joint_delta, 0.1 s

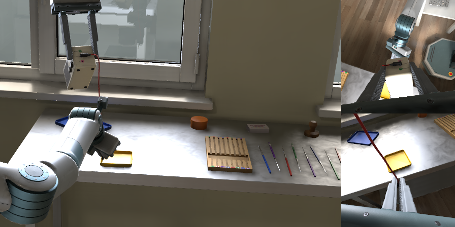R joints 73 -7 -84 80 -111 46 -156, 558 374 94, 9 75 -66, 90 -34 -26, 6. L joints -17 113 40 109 131 -79 -32, 495 376 383, 20 -39 -90, -91 -42 -2, 60. Torso joints 652. Camera 746 -1119 786, 0 94 -35, 100 2 6

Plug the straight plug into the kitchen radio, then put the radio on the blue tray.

R501501500505498502505494 L501501500499500499500490
